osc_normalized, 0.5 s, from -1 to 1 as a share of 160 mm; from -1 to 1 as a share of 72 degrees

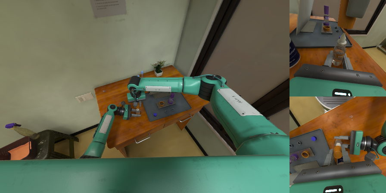R 548 43 144, -1 -1 -100, -19 98 -1, 27. L 550 38 22, 4 -94 -33, -100 -4 -1, 30. Base. Head -1 52. Camera 131 -1 776, 62 -1 -79, -2 -100 0

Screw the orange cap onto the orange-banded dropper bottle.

[-0.001, 0.001, -0.030, 0.006, -0.006, 0.003, 0.64, 0.000, 0.000, 0.000, 0.000, 0.000, 0.000, 0.56, 0.000, 0.000, 0.000, 0.000, 0.000]
